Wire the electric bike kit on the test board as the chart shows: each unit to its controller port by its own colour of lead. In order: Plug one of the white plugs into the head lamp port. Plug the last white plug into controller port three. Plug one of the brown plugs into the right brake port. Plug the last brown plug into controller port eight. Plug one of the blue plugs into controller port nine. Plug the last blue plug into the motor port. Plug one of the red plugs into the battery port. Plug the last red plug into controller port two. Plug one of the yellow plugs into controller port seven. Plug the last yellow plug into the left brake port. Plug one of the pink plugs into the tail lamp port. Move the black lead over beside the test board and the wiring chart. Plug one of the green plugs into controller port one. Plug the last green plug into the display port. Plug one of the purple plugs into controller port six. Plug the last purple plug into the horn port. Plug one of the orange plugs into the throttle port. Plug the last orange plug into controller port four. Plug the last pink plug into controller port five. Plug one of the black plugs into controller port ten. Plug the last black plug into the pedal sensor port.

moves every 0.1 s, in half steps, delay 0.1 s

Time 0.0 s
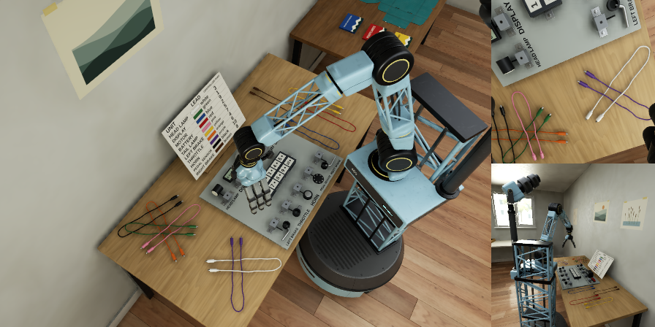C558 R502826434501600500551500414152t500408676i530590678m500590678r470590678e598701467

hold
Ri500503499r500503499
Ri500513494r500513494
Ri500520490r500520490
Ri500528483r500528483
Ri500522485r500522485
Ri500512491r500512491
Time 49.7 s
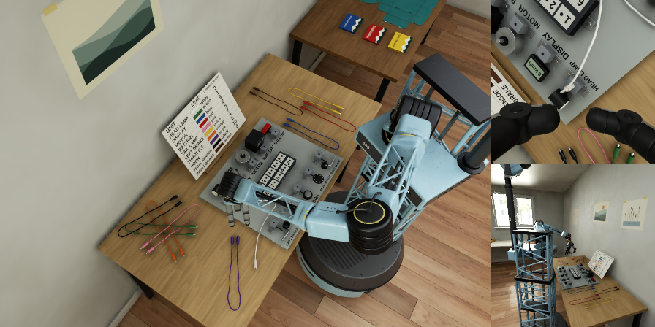C558 R493856439513592538502538407023t500476658i530625657m500522660r470624657e579750362

R529532409472558472500
R529530407468558474500
R530530408466558475500
R527544417461556480500
R524562429457556482500
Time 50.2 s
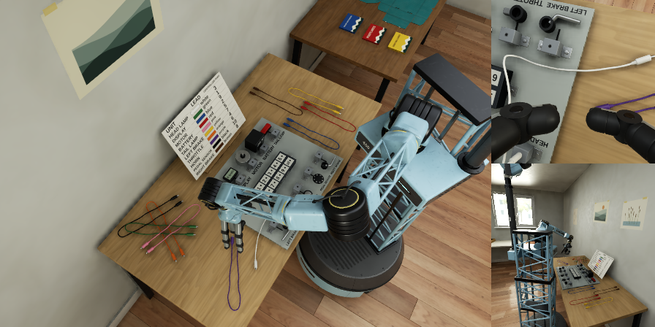C558 R500864417541591503463520409023t500476658i530625657m500522660r470624657e568749370

R521582443456556486500
R517598455456556488500
R514602464458552494500
R514594469460548499500
R510572476470538502500
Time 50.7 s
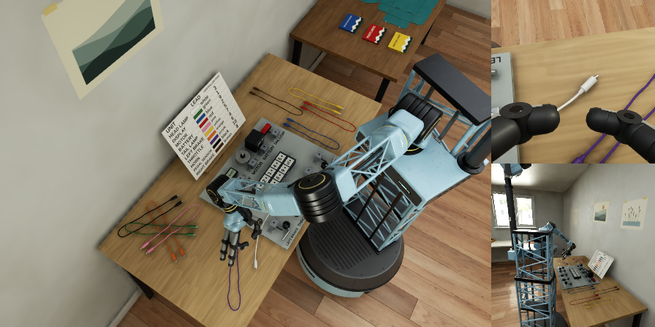C558 R506887402539578452425497434023t500476658i530625657m500522660r470624657e551754385

R507550483478526504500
R503528490487514504500
hold
hold
hold
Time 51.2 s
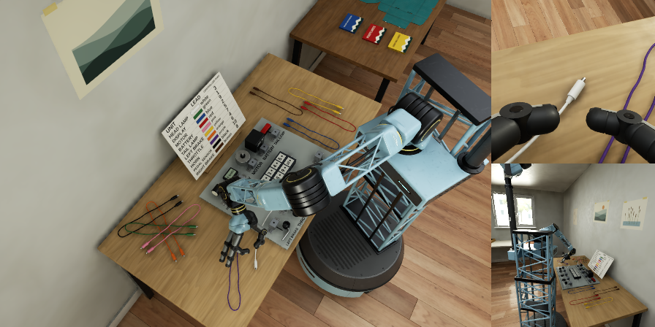C558 R507897399529571436416488448023t500476658i530625657m500522660r470624657e544760392

R504506493500514500500e505496494
R507512486500528500500e506496492
R511520479500544500500e510486489
R514524473499556502500e514480487
R516528474499554502500e515484485
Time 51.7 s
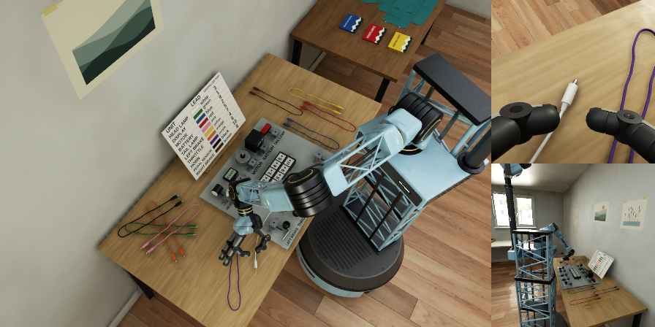C558 R508900395513571431405488470023t500476658i530625657m500522660r470624657e545758391

R515530476500546500500e511494488
R507528486500530500500e508506489
R503526495502514501500e503514495
R503522499e497516501
R501518498e496514503
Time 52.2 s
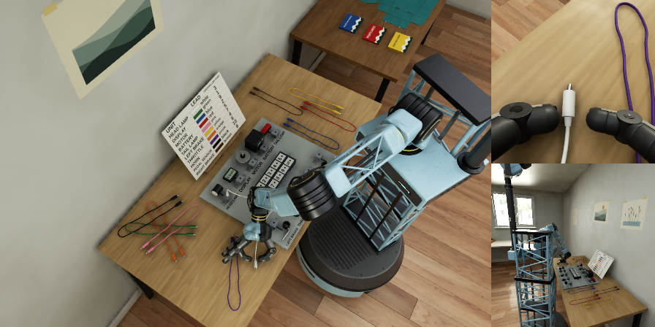C558 R510907391492571430401487498023t500476658i530625657m500522660r470624657e547758389

R500510500e501510498
hold
hold
Rt500500501
Rt500501501m500498500
Rt500505501m500495500
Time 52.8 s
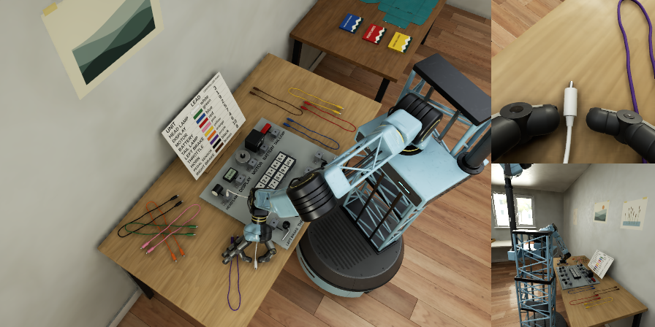C558 R510909391492572431401487498023t500476657i530625657m500522660r470624657e547760388

Rm500495500
Rt500504500m500495500
Rt500503500m500495500
Rt500503500m500495500
Rt500503500m500495500
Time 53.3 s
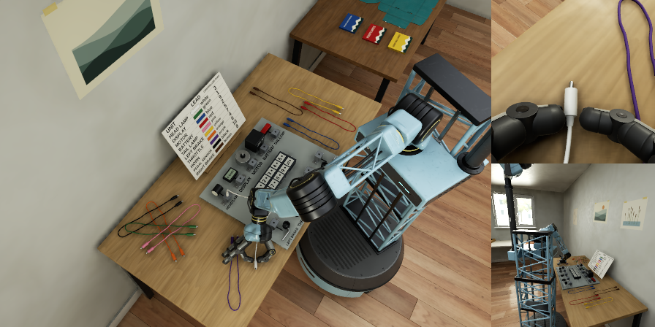C558 R510909391492572431401487498011t500481658i530625657m500515660r470624657e547760388

Rt500504500m500495500
Rt500504500m500495500
Rt500499500m500499499
Rt500505496i500496503m500490493r500497503
Rt500511493i500493506m500481487r500493506
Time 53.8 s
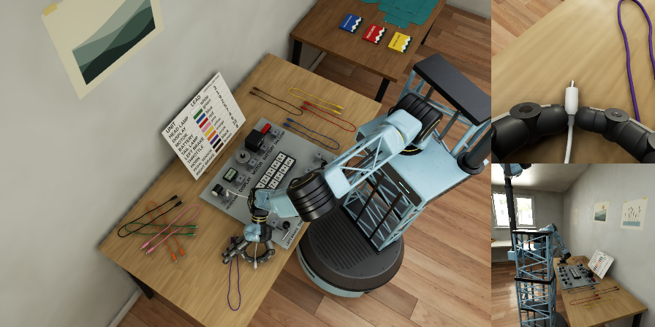C558 R510909391492572431401487498005t500483658i530625657m500511661r470624657e547760388

R500498500i500493506
R500484500t500512492i500492506m500480487r500492506
R500464500t500514491i500492506m500478485r500492506
R500442500t500513491i500492506m500479486r500492506
R500430500t500510494i500492505m500484491r500492505e516440495
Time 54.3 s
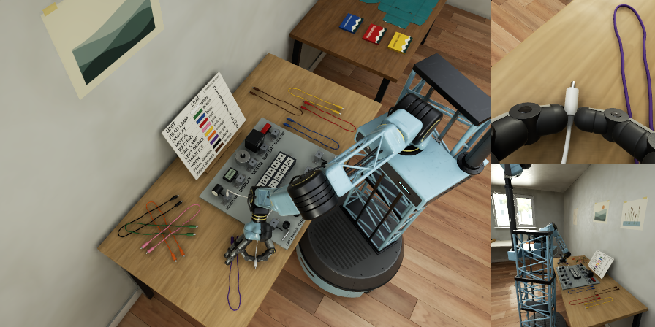C558 R510904391492572431401487498005t500483658i530613666m500511660r470614666e547756388

R500436500498500499500t500508495i500492505m500488493r500492505e513448498
R503454499t500509494i500492505m500485491r500492505e510460498
R500476500i500492505m500486492r500492505
R500494500t500507496i500491504m500489494r500492504
Ri500494503r500496502
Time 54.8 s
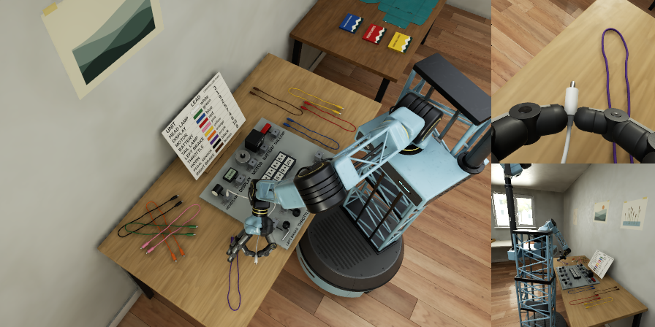C558 R510892391492571430401487499005t500483658i530601673m500511660r470602673e550744388

Ri500496502r500497501
R501498503i500497501r500497501
R503484508504500500500
R504468518512500499500
R507442531519498499500
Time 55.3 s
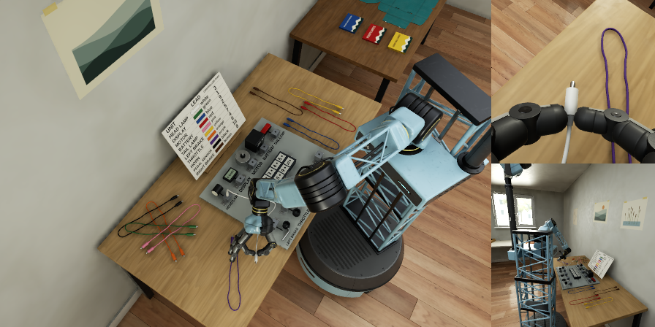C558 R510889392492573432401487498005t500483658i530594676m500511660r470596676e551743388

R507422542526498498500t500508495m500488493r500499500e552418482
R507404551530496498500t500509494i500501500m500486491e571404476
R512394556535496498500t500511493m500483489e584398478
R512388558537496499500t500512492m500481488e590396484
R511390560537496499500t500514491m500479486e592406485
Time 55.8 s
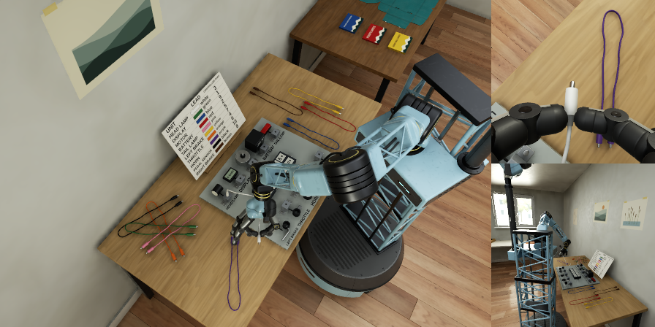C558 R513866405494588452401490493005t500483658i530595676m500511660r470594676e566720383

R510396566539494498500t500515490m500477484e592422485
R514404573541494499500e589440481
R516430590540494501500t500517489m500475483e568470477
R519460607540494501500
R520486617540494501500
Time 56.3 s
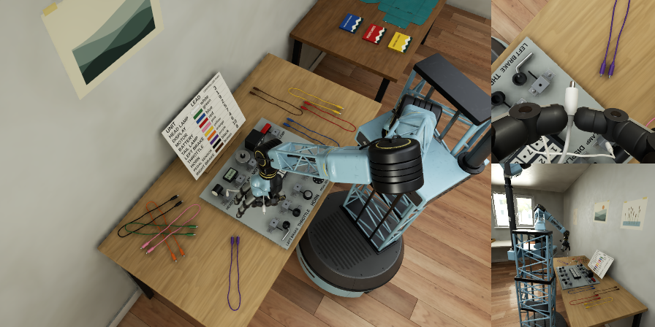C558 R517843427495599484401493486005t500483658i530595676m500511660r470595676e587702379

R521498619540494501500
R525504621539494502500
R521508619539494502500
R520532612541494503500
R520562601543492504500
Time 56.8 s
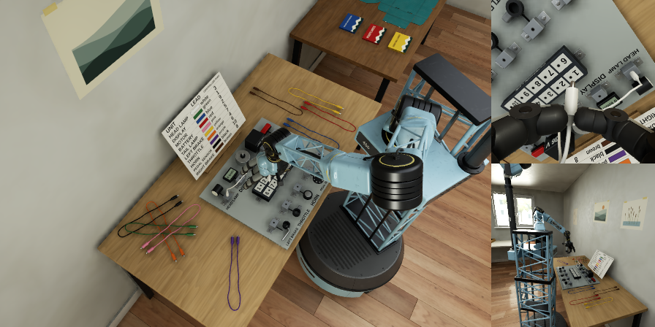C558 R523843459494598517402497479005t500483659i530595676m500511660r470595676e589709373

R517584584542492506500
R515596571539494507500
R513598561535494507500
R512592554531492505500e483614476
R512586551529492506500e480596487
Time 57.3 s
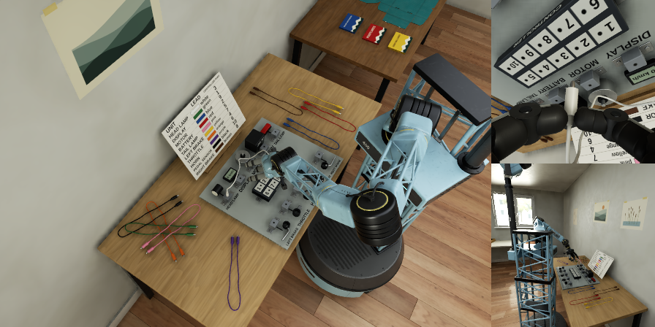C558 R527866479488587548404501473005t500483659i530595676m500511660r470595676e583738363

R512582551528494508500e474586498
R511580549526494507500e486602493
R512568538522494505500e508612484
R510550528518496505500e525606479
R505528516510496503500e524570483
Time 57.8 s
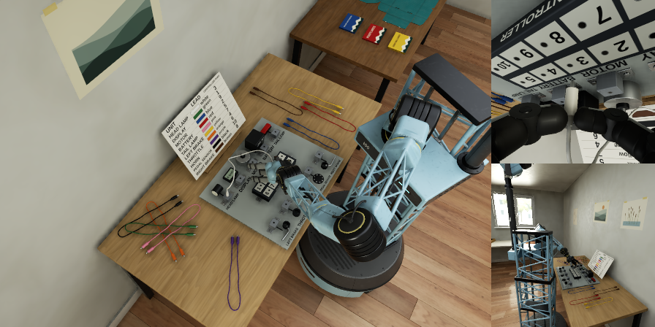C558 R530885492481573566405504469005t500483659i530595676m500511660r470595676e579763361

Re515536492
Rt500515490i500498501m500479487r500499501
Rt500511493i500497501m500485492r500497501
Rt500509494m500488494
Ri500499500r500499500
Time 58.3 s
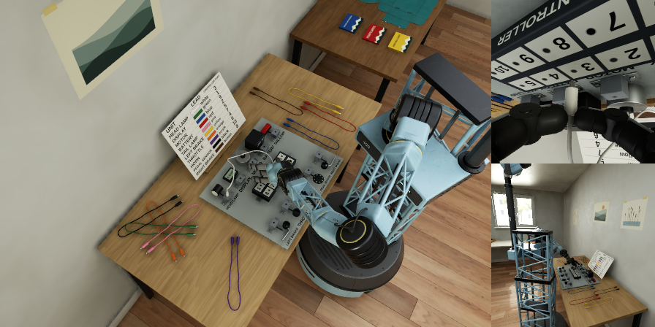C558 R530887493480571568405504468005t500483659i530593677m500511661r470593677e582772359

R500500500i500501499r500502500
Ri500502499
R500502500
R499510502505500503500
R500516504509500505500
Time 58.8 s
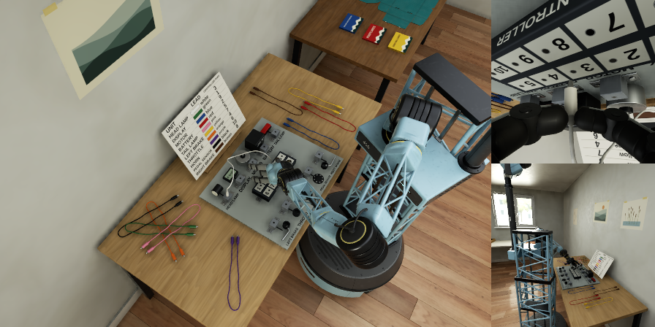C558 R530888493480571568405504468005t500483658i530594676m500511661r470594677e582773359

R500518504509500505500m500486492r500500499
R499514502505500503500m500487493
R499512502e500512500
R500512500502500501500r500501500e500510500
R501514498e502514501
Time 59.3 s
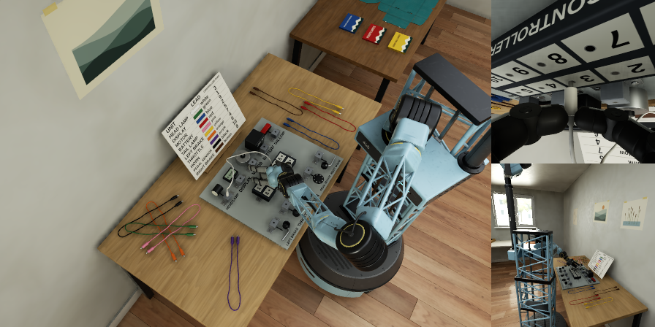C558 R530892494478566572405503468005t500483658i530594676m500511661r470594676e583778358

R501518498t500510494i500501500m500485491e502516501
R500516500t500511493m500482489e501518503
Rt500513492m500480487e500508500
Rt500514491m500477485
Rt500516490m500475483
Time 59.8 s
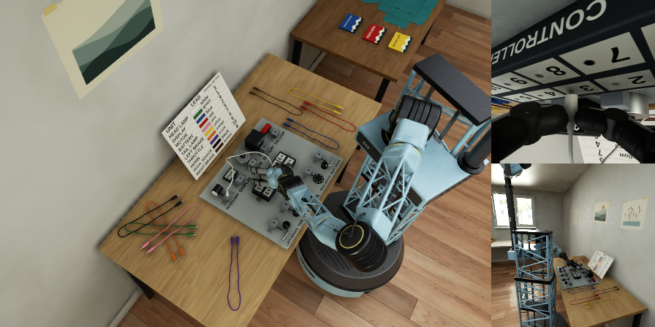C558 R530894494478566572405503468005t500483658i530595676m500511661r470595676e583780358

Rm500474482
Rt500515491m500477484
R500502500498500499500t500507496m500489494
R499502502495500497500t500499500m500499500e503508499
R499498506485500494500m500501500
R500492509472500492500t500499500
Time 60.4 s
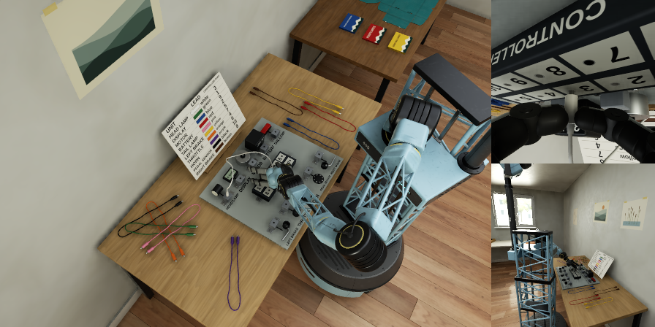C558 R530894494478567571405503468005t500483658i530595676m500511661r470595676e583780358

R496486512463500492500t500498500m500502500
R495484513460500490500t500497500m500503500
R497488510468500492500t500493500i500506497m500507499r500506497e439480536
Ri500516491m500509499r500517491e467486519
R500496500t500497500i500517491m500506499r500517491
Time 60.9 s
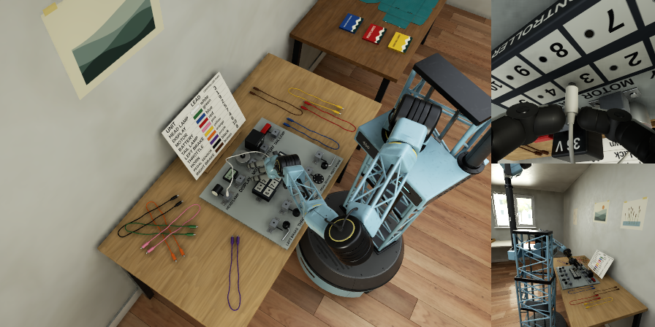C558 R530892496484586549405501468012t500480658i530596676m500515661r470596676e574780364

Ri500516490m500502500r500516490
Rt500501500i500515489r500513490
Ri500511491r500511491
Rt500504500i500508493m500497500r500509493
R501502503t500505500m500494499
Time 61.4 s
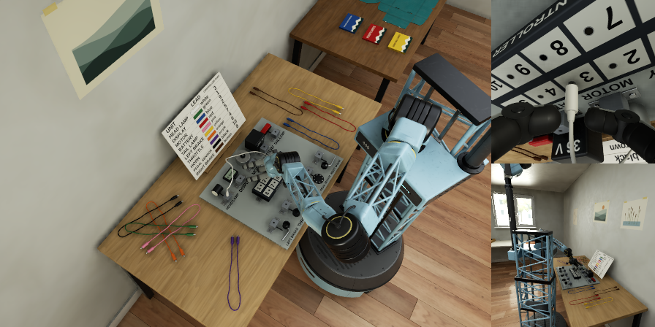C558 R530891496484587548405500468020t500477658i530621660m500520661r470620661e573779365

R500502504i500502498
Rt500504500m500495500
R499500502t500503500m500495500
Rt500503500m500495500
Rt500504500m500495500
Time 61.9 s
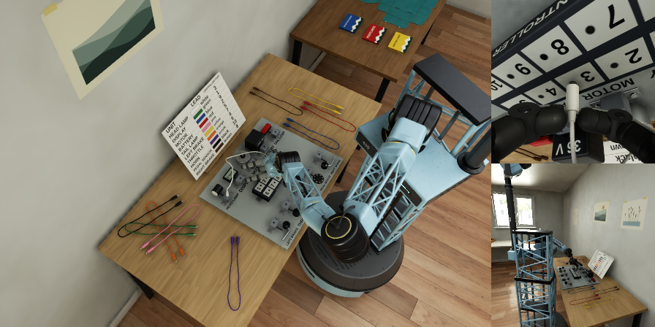C558 R530892497484587548405500468008t500482658i530624657m500513660r470625657e572780365

Rt500500499m500499499
Rt500506496i500496504m500489494r500497503
Rt500511492i500493506m500481487r500493506
Rt500515490i500493506m500476483r500493506
R500504500t500513492i500492506m500479486r500492506
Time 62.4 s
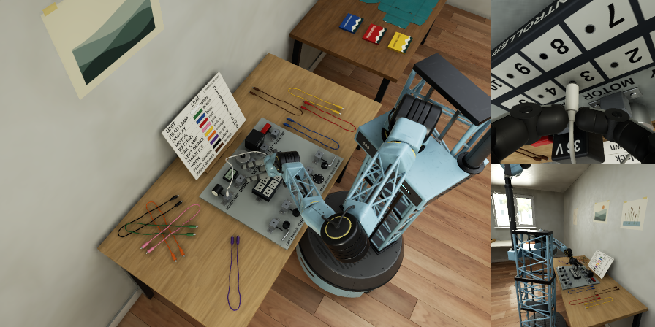C558 R530892497484587548405500468005t500483658i530622660m500512660r470622659e572780365

R500508500t500510494i500492506m500482490r500492506
R501514498t500508495i500492506m500485492r500492506e503512499
R501518498t500510494i500492505m500483490r500492505e505520498
R502520496t500512493i500492505m500480488r500492505
R500520496t500513493i500492505m500478487r500493504
